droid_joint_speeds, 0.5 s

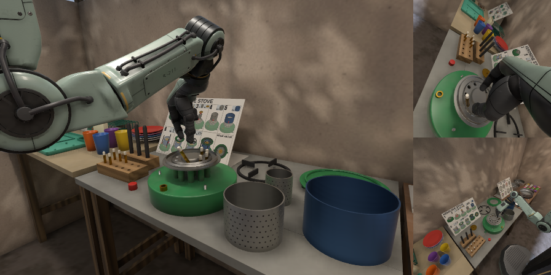R joints 2 -5 120 36 -100 -68, 439 110 206, 8 -2 -100, 24 97 0, 20, tips 19 29 148, 20 84 150, 8 52 90, -13 48 79. Torso joints 778. Base. Camera 51 -386 357, 67 70 -25, 72 -69 -3

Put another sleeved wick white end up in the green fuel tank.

[0.01, -0.11, 0.10, 0.05, 0.00, -0.36, 0.82, 0.000, 0.000, 0.000, 0.000, 0.000, 0.000, 0.000, 0.000, 0.000, 0.000, 0.000, 0.000, 0.000, 0.000, 0.000, 0.000]
